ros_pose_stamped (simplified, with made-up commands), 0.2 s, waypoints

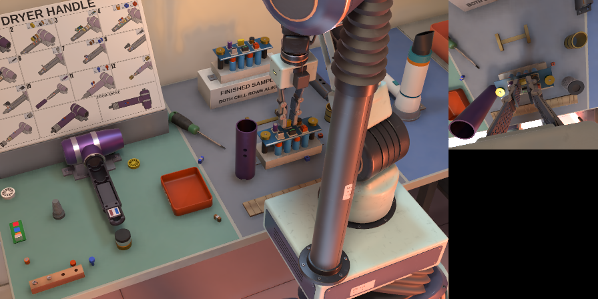R 410 -56 107, 2 0 -100, 0 -100 0, 16. Base. Camera -633 562 1125, 67 -29 -68, -39 -92 0
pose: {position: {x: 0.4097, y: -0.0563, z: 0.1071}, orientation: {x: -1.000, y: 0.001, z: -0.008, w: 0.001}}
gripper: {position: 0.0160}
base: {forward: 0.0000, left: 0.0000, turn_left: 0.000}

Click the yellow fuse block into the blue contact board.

pose: {position: {x: 0.4097, y: -0.0563, z: 0.1021}, orientation: {x: -1.000, y: 0.001, z: -0.007, w: 0.001}}
gripper: {position: 0.0001}
base: {forward: -0.0001, left: 0.0000, turn_left: 0.000}
